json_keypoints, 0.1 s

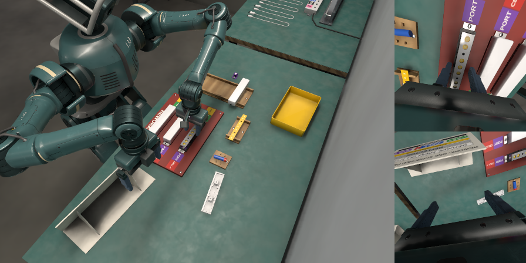R 460 -269 995, 0 0 -100, 0 100 0, 110. L 406 37 812, -1 0 -100, -100 -9 0, 40. Base. Camera 810 -506 1682, -35 50 -79, 83 56 -1
{"right": {"points": [459.5, -268.7, 1114.6, 459.5, -333.8, 994.6, 459.5, -203.8, 994.5]}, "left": {"points": [406.6, 36.6, 931.7, 376.1, 34.4, 811.9, 436.0, 39.6, 811.6]}, "base": [0.0, 0.0, 0.000]}

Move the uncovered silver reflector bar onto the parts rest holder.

{"right": {"points": [459.5, -268.8, 1114.5, 459.5, -333.8, 994.5, 459.4, -203.8, 994.5]}, "left": {"points": [407.5, 37.2, 921.7, 377.1, 34.4, 801.8, 437.0, 39.6, 801.6]}}
